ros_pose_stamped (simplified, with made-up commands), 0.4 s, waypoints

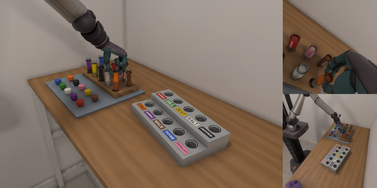R 597 215 116, 0 0 -100, 99 -11 0, 18, tips 15 29 124, 23 62 125, 5 61 125, -10 40 61, -21 40 55. Base. Camera 184 -438 435, 57 67 -48, 77 -64 2
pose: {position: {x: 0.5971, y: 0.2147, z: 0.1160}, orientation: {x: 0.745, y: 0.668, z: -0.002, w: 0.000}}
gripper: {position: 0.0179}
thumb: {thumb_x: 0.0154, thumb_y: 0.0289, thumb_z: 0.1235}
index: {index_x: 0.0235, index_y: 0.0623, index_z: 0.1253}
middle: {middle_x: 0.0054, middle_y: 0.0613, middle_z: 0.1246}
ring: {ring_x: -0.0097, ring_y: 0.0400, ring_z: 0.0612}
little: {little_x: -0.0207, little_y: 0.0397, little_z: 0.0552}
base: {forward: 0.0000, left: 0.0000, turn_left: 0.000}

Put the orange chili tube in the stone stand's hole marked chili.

pose: {position: {x: 0.6152, y: 0.1179, z: 0.1511}, orientation: {x: 0.783, y: 0.623, z: -0.002, w: 0.000}}
gripper: {position: 0.0032}
thumb: {thumb_x: 0.0171, thumb_y: 0.0486, thumb_z: 0.1171}
index: {index_x: 0.0218, index_y: 0.0520, index_z: 0.1220}
middle: {middle_x: 0.0053, middle_y: 0.0517, middle_z: 0.1202}
ring: {ring_x: -0.0097, ring_y: 0.0405, ring_z: 0.0578}
little: {little_x: -0.0208, little_y: 0.0399, little_z: 0.0522}
base: {forward: 0.0000, left: -0.0001, turn_left: 0.000}
